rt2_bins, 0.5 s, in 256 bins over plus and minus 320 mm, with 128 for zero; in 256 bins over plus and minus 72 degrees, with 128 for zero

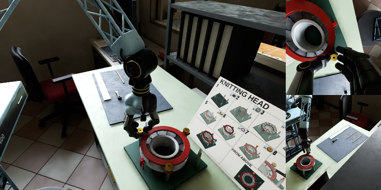R 609 -30 122, 0 1 -100, -97 24 1, 19, tips 0 -21 176, 30 16 177, 0 22 179, -30 17 177. Base. Camera 476 -516 632, 23 79 -57, 96 -28 0

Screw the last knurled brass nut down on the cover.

0 128 128 129 128 128 174 217 128 126 128 128 129 128 128 130 128 128 129 128 128 128 128
